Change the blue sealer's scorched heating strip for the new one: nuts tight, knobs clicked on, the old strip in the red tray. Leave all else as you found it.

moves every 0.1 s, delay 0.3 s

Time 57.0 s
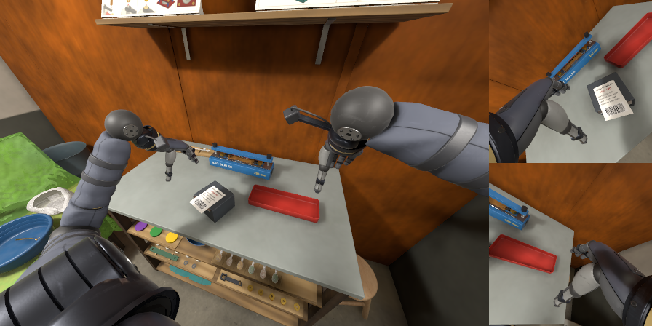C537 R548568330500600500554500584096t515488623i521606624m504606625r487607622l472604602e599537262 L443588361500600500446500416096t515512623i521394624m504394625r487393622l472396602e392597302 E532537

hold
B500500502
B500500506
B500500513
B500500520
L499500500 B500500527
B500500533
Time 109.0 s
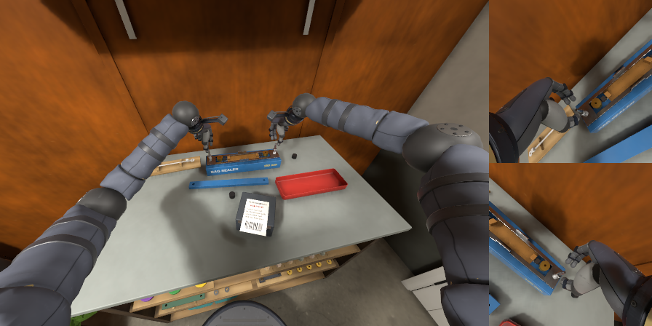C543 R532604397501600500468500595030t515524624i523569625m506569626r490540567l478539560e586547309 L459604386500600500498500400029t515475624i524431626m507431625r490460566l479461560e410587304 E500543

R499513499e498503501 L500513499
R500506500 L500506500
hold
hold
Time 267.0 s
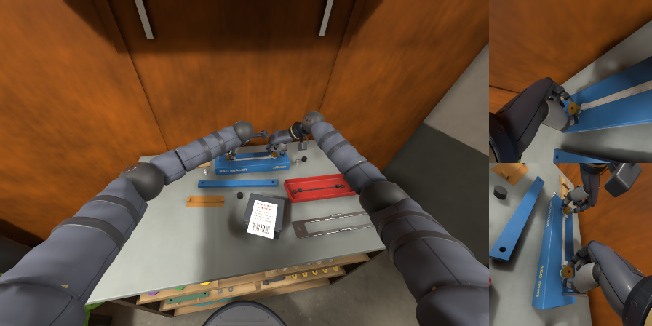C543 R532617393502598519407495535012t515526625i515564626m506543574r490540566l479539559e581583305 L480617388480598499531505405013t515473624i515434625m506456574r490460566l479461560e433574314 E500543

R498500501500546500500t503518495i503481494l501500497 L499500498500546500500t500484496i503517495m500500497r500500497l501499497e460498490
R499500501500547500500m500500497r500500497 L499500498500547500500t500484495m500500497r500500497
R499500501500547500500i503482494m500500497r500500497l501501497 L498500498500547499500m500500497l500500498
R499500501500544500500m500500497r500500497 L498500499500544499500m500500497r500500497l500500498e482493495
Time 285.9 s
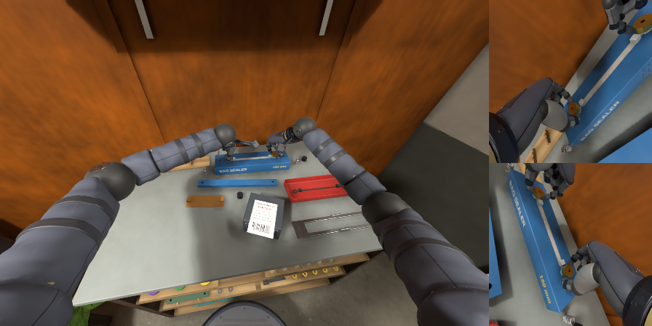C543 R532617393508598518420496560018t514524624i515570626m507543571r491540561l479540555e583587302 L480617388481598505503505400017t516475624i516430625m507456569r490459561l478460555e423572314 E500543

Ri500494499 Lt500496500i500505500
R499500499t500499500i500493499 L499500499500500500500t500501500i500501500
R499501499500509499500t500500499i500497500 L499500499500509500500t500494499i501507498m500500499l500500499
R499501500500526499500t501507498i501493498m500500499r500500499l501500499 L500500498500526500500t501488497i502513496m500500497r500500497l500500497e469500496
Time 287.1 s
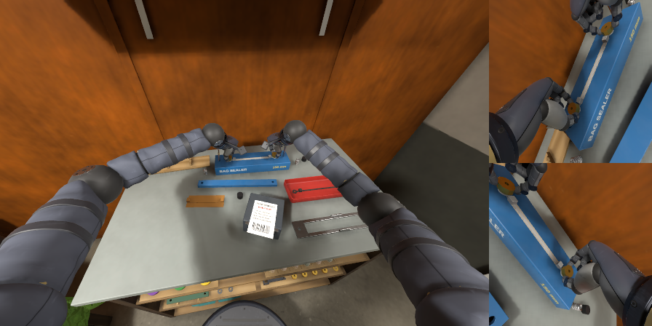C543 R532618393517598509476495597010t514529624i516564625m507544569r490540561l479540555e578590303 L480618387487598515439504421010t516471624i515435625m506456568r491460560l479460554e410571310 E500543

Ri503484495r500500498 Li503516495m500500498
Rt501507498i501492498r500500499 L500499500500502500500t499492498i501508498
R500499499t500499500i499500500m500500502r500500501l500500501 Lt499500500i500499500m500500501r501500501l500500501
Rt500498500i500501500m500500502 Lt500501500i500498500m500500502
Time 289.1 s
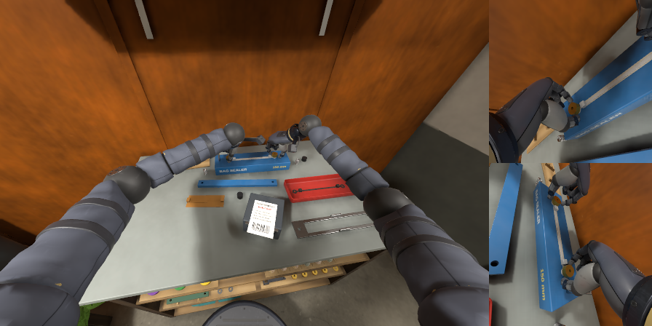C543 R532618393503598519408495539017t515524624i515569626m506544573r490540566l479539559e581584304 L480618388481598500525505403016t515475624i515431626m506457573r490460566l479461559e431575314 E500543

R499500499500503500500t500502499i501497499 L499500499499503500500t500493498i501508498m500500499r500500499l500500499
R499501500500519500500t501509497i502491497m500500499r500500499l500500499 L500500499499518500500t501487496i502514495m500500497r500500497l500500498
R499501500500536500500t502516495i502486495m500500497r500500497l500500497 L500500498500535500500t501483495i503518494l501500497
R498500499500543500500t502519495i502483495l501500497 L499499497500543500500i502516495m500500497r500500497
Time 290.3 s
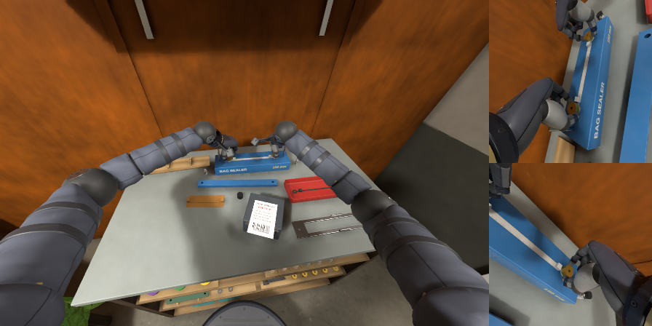C543 R532618393519598505501495600011t515529624i515565625m507544568r490540560l479540554e573589305 L480618387491598518421504438010t517471624i515435625m507457566r491460559l479460553e408573309 E500543

Rt500502500i500498500m500500501r500499501l500500501 Lt499499500i500502500m500500501r501501501l500501501
R499499499500493499500t500499500i500501500m500500502 L501499500500494500500t500501500i500499500m500500502
R499499499500479500500t500498500i500502500r500500501 L501499500500480500500t500502500i500498500
R501500498499467500500t500497500i500503500 L501500500500467500500t500502500i500498500e503502501
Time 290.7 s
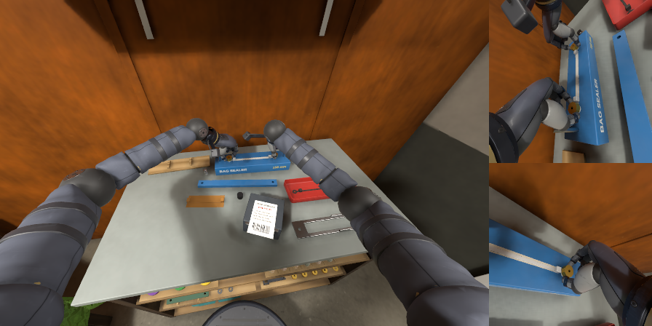C543 R532618393519598502517495598012t514528624i515566626m507544566r491540558l479540553e569588306 L480618387495598519413505451011t517472624i515434625m507457565r491460558l479460552e408573309 E500543

R503500498499459500500 L502500500500459500500
R502500499500455500500m500500502r500500502l500500502 L503500501500455500500
R502500499500454501500t501499500m500499503r500499503l500499504 L502499502500454500500
R502500499500454501500m500500505r500500502 L501500502500454500500t499501500i500499500m500500504r500500502l500500503
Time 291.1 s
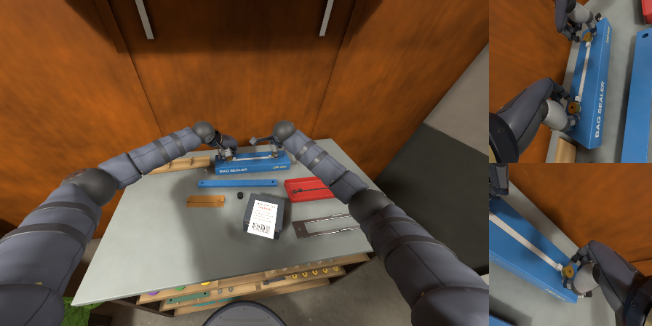C543 R532618393518598509473496596017t514525624i515569626m507544567r491540559l479540553e578589303 L480618388487598515442505419015t517474624i515431626m507457566r491461559l479461553e410573309 E500543

R502499500500454501500m500499503r500500502l500499504 L501500502500454500500m500500506r499499505e543497511
R502499500500454501500t500501500i500497500m499500504r499501504 L501500501500454501500t498500500i500502500m499500507r499500505l500500506
R501499500500466501500t500505500i500493500 L500499501500466501500t499496500i500506500r499499505
R500499500501485501500 L500500500500485501500i500506500
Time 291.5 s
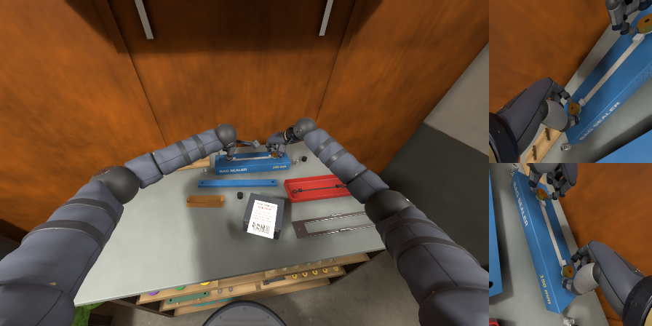C543 R532618393508598518418496558017t515524624i515570626m507543572r491540562l478539558e583586303 L480618388481598504506505400016t516475624i515430626m507457570r491460561l478461555e425574313 E500543

Rt500499500i501492499r500500501 Lt499496500i500507499
Ri501491499 Lt500497500
R500501500499512499500t500505499i501493498 L500500499499512500500t500491498i501511497m500500498r500500498l501500498
R500501500499530499500t501513497i502489497m500500498r500500498l501501498 L500500498499530500500t501485495i503517494m500500497r500500497
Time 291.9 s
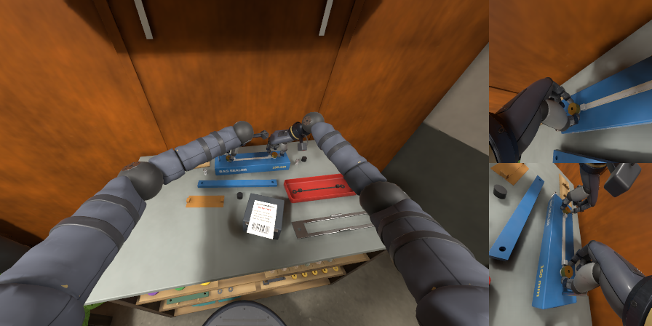C543 R532618393501598520405494531015t515525625i515565626m506543574r490540566l478539559e580583305 L480618388480598498536506407012t515473625i515435626m506457574r490460566l478461560e435573315 E500543

R500500499500541500500t502520495i503484494m500500497r500500497e509518488 L499500497500541500500t501483495i503518494m500500497r500500497l501500497e455501492
R499500499501545500500t502519495i503482494r500500497l501501497 L499500497500545499500t500483495i503519494m500500497r500500497
R499500500500546500500m500500497r500500497 L499500497500547499500m500500497r500500497l501500498
R499499501500547500500t504516496i502481494m500500497r500500497l501500498 L499500497500548500500m500500497r500500497l500500498
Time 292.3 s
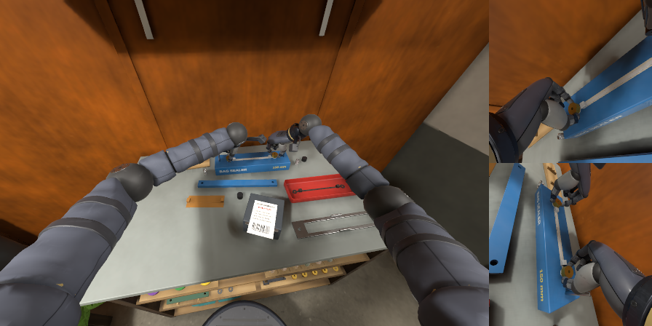C543 R532618393508598517422495563011t514528624i516564626m506543573r490540564l479539558e583587302 L480618388480598505500505400010t517471624i515436626m506457571r490460563l479461557e424574313 E500543

R499499501500546499500m500500497r500500497l500500498 L499499498500546500500m500500497r500500497l500500498e475492493
R499499501501543499500t505517495m500500497r500500497l500500498 L499499499500541499500
R500499500501538499500 L499499499500537499500t497485495m500500497r500499497l500499498
R500499499500525499500m500500497r500501497l500501498 L500499499500525499500
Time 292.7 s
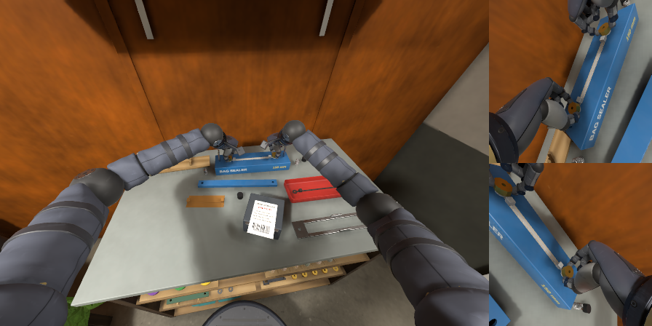C543 R532618393517598508479495598010t514528624i515564626m506543569r490540560l479540555e577590303 L480618388487598516436504423009t518470624i515435626m506457568r490460560l479460555e410572309 E500543

Rt504514496i503484495l500500498 Lt496487496i503517495m500500498
R500499499500502500500t501506499i501493498m500500499r499500500l501500500 Lt497494499i501507498m500500501r500500501
Rt500499500i500501500m500500502r500499502l500500501 Lt499500500i500499500r500501501l500501501
Rt500498500i499502500 Lt499502500i500498500
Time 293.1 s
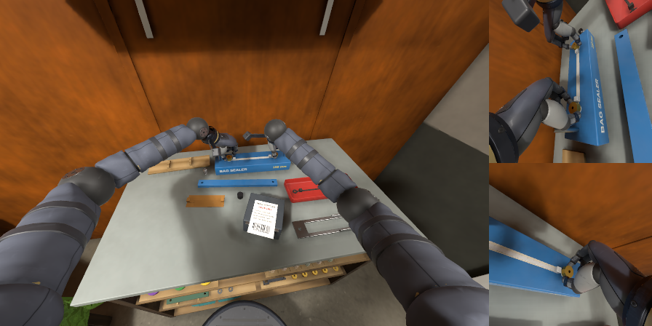C543 R532618393520598502516495599010t514529624i515564626m506544566r490541557l478540552e568589306 L480617388495598519413505450009t520471624i515435626m506457565r490459557l478459553e409572309 E500543

Rt500497500i499502500l500500501 L500500499t499503500i500497500
Rt500496500i500503500 Lt499503500i500497500
Ri500504499m500500502r500500502l500500502 Lt499503500i500497500
Rt501499500i500503499m500499503r500501503 Lt500501500
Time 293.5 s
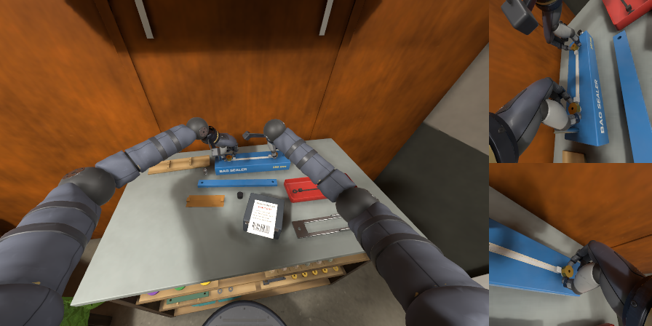C543 R532617393519598502516495599014t514526624i515567626m506543568r490540559l478540554e568589306 L480617388495598519413505451014t520473624i515432626m506457566r490460558l478460553e408572309 E500543

R500500500500498500500t501500500i500501499m500499504r500500504
R500500499500484500500r500500504l500500502 Lt499500500i500498500m500500501r500500501l501500501
R501500498500466500500i500499500m500500502r500499503 L500500500500501500500t498500500i500500499m500501503r500500503l501501502
R502500498500456500500m500501502r500500502 Lt497500500m500500506r500501503l501501503
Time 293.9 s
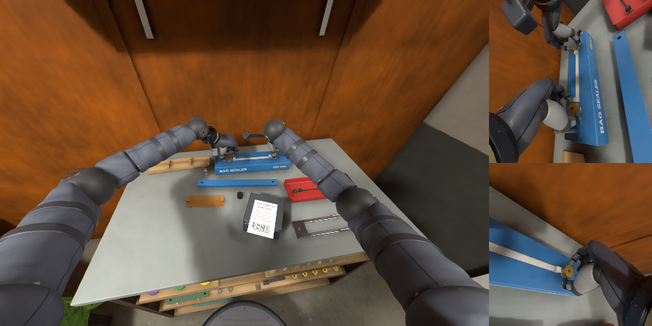C543 R532617393519598502515495599018t515524624i515571625m506543571r490541562l478540555e568589306 L480617388495598519413505451017t519475624i515430626m506457566r490460558l478460553e408572309 E500543

R502500498500453500500l501500502 Lt497501500m500500506r500500502
R501500498500453501500l501499503 Li500501500m500500502r500500502l500500502
R501499499500453501500m500501501r500500501l500500501 Lm500500502r500500502l500500502
R502499500500454501500l500499501 Lm500499502r500500502
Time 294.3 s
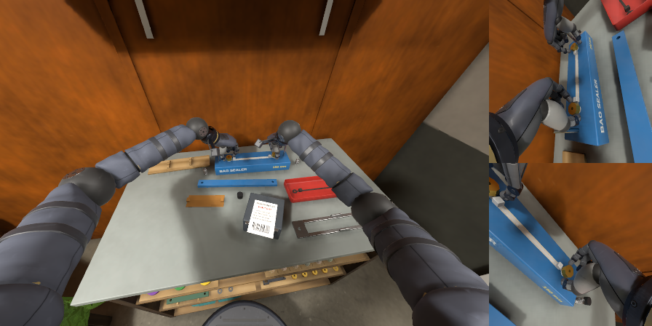C543 R532618393516598512458496591018t515524624i515570625m506543573r490540565l478540558e580590302 L480617388495598519413505451017t516476624i515429625m506457572r490461561l479462556e408572309 E500543

R502499501500454501500m500500501 Lm500499502r500500502l500500502
R501498500500466501500t500505500i500496500
R499498500500485501500 Lr500500502
R500500500i500496500 Lr500499501
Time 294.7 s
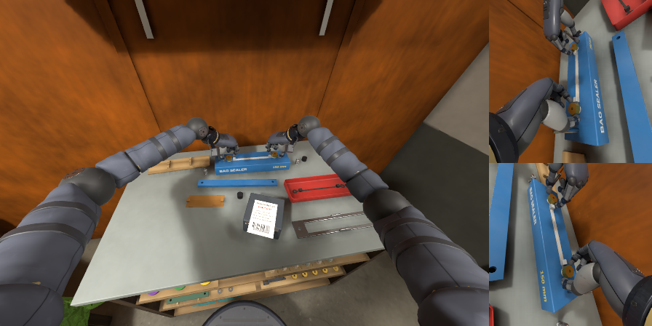C543 R532618393504598519410496543018t515524624i515570625m506544574r490540566l478539560e581585304 L480617388495598519413505451018t515476624i515430625m506457574r490461564l479462558e408572309 E500543

Rt500499500i500495500 Lr500499501
R500500500500501500500i500495500
R500501500500503500500i500494500
R500501499500505500500i501493500
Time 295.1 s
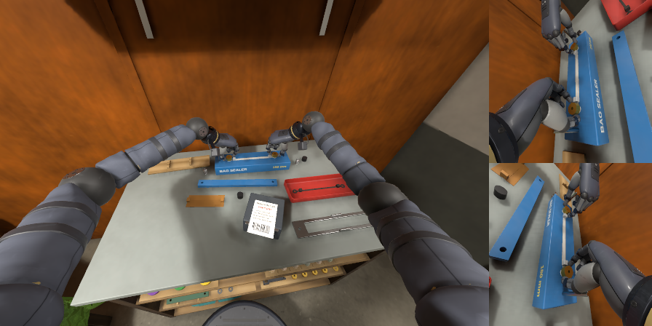C543 R532617393501598519405495531014t515527625i515567626m506543574r490540566l478539560e579583305 L480617388495598519413505451018t515476624i515430625m506457574r490460566l479461559e408572309 E500543

R500501499500506500500t501505499i501494498r500500499
R501501500500504499500t501513497i502489496m500500497r500500497l501501498
Rt502517495i503485494m500500498r500500498l501500498
Rt501507499i501493499l500500499
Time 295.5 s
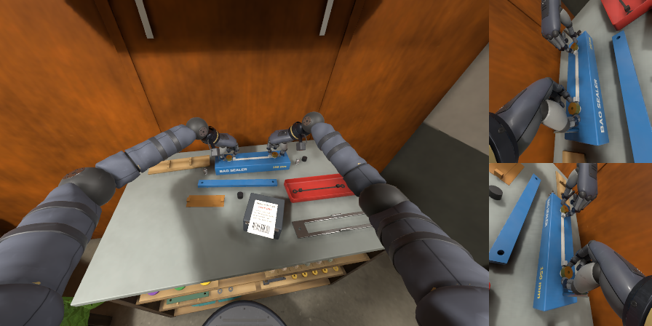C543 R532617393502598519407494537013t515525624i515563626m506543574r490540566l478539560e581584305 L480617388495598519413505451018t515476624i515430625m506457574r490460566l479461559e408572309 E500543

Rt500498501i500500501m500500502r500500502l500500502
R501501499500497500500t500496501i499502501
R501501500500493500500t500499500i500499500l500500501
R500501500500493500500t501509498i502489497m500500499l500500499
R500501500t502516496i503483495m500500497r500500497l500500497
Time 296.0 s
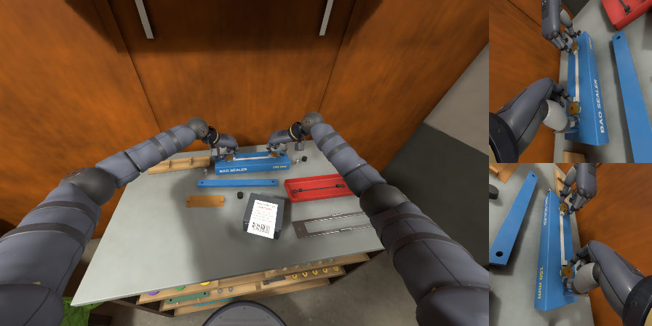C543 R532617393503598520407495538013t515526625i515565626m506543573r490540565l479539559e581584305 L480617388495598519413505451018t515476624i515430625m506457574r490460566l479461559e408572309 E500543

Rt501519495i503479493m500500497l501500497
Rt501518495m500500497r500500497
R500501499500512500500m500500497r500500497l501501498
R499501500500530500500m500500497r500500497l500500498
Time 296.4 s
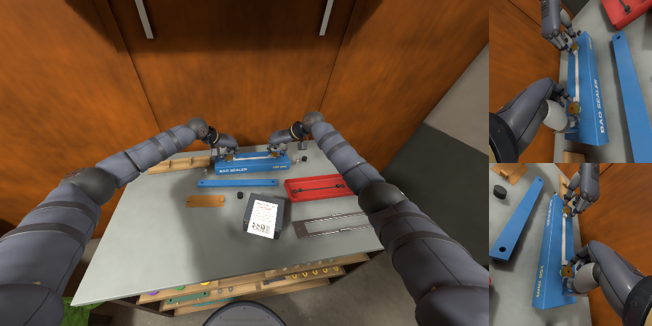C543 R532617393501598520405495531011t515528624i515564626m507544572r490540564l479539558e580583305 L480617388495598519413505451018t515476624i515430625m506457574r490460566l479461559e408572309 E500543

R499501500500541500500t503518495m500500497r500500497l500500498
R499501500500545500500m500500497r500500497l500500498
R500501501500547500500
R500501501500548500500m500500497r500501498l500501498
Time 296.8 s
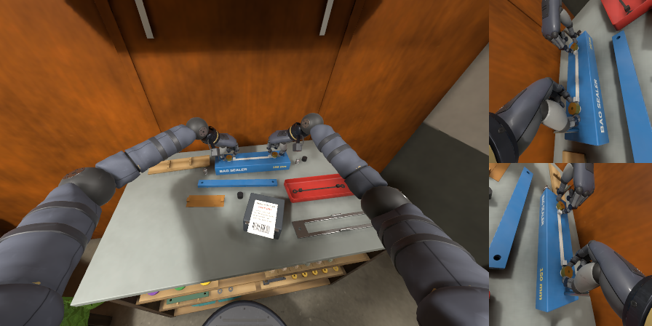C543 R532617393507598518417495556010t513528624i515563626m507544569r491540561l479540555e583587302 L480617388495598519413505451018t515476624i515430625m506457574r490460566l479461559e408572309 E500543

R500501501500548500500
R500501501500548499500
R500500500500540499500t506517495m500501498r499501499l500501499
R501500499500521499500
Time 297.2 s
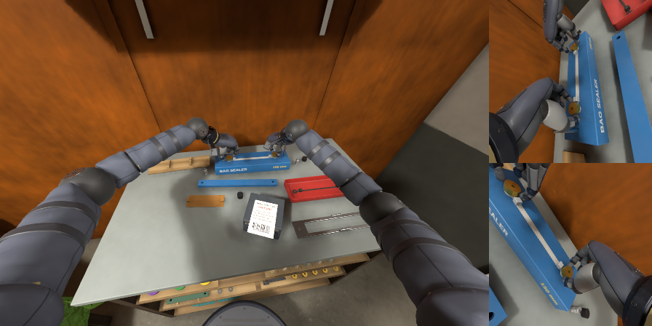C543 R532617393516598510472495596010t513528624i515563626m507544565r491540558l479540553e577590303 L480617388495598519413505451018t515476624i515430625m506457574r490460566l479461559e408572309 E500543

Rt505510498i502489497m500500499
R502500498t501501500i500499500m500499501r501499501l500499501
Rt501499500i499501500
Rt501497500i499502500
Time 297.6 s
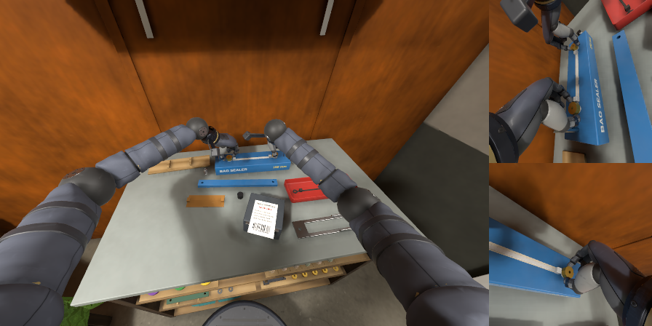C543 R532617393519598503515494599011t510528624i515563626m507545563r490541557l478542552e569589306 L480618387495598519413505451018t515476624i515430625m506457574r490460566l479461559e409572309 E500543

Rt501496500i499502499
Rt501495500i500505499m500500502r500500501l501500501
Rt502498500m500500505r499499502l500500503
Rt503500500m500500506r499501504
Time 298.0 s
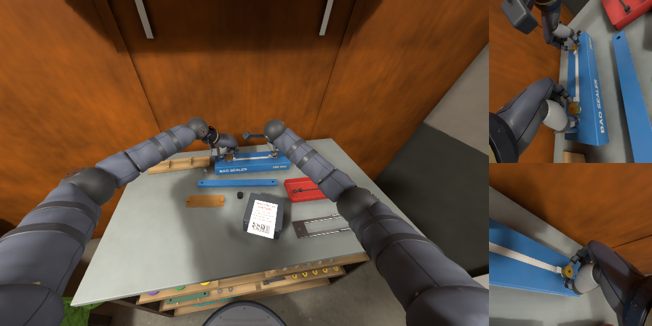C543 R532617393520598502516494599015t511526624i515567626m507544564r491540558l478540552e568589306 L480617388495598519413505451018t515476624i515430625m506457574r490460566l479461559e408572309 E500543

Rt503501500i500499500m499500506r499500504l500500503
R500500500500494500500m499500505l500500503 L500500500500494500500
R500500499500482500500m500500502r500499503l500500502e518499496 L501500500500482500500
R501500498500473500500m500500502r500500502 L502499500500472500500
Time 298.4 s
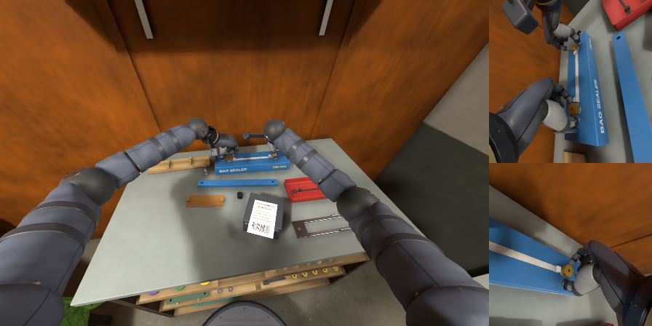C543 R532617393520598502516495599020t513523624i515572626m507543569r490540561l478540555e568589306 L480617388495598519413505451018t515476624i515430625m506457574r490460566l479461559e408572309 E500543

R501499498500470500500r500500502l501500501 L502499500500469500500
R501499499500475501500t501504500i500494500r500501502l501499502 L502499500500475500500t500495500i500505500e507496504
R500499500500487501500 L501499501501487500500
Rt500504501i500494500 L500500500i500505500
